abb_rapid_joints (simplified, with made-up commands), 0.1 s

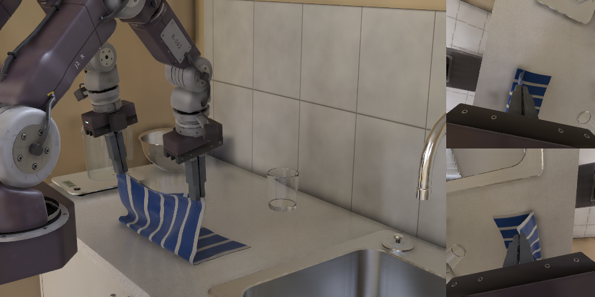R joints -22 41 94 10 33 -81, 486 11 147, 16 17 -97, -98 -7 -18, 2. L joints 12 30 115 4 25 -101, 442 262 145, 17 1 -98, 98 6 17, 2. Torso joints 801. Camera -185 -1023 575, 56 79 -26, 81 -58 0
T_ROB_R: MoveAbsJ [-21.8,40.6,94.0,10.1,33.5,-81.0], v10, fine, tool0;
T_ROB_R: g_MoveTo 1.9;
T_ROB_L: MoveAbsJ [12.0,30.2,114.6,3.5,25.4,-101.3], v10, fine, tool0;
T_ROB_L: g_MoveTo 1.7;
Set_torso [800.8];

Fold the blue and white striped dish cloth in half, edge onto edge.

T_ROB_R: MoveAbsJ [-20.7,46.7,87.2,10.3,34.2,-82.1], v300, fine, tool0;
T_ROB_R: g_MoveTo 0.0;
T_ROB_L: MoveAbsJ [11.3,37.3,106.4,3.1,26.4,-100.2], v400, fine, tool0;
T_ROB_L: g_MoveTo 0.0;
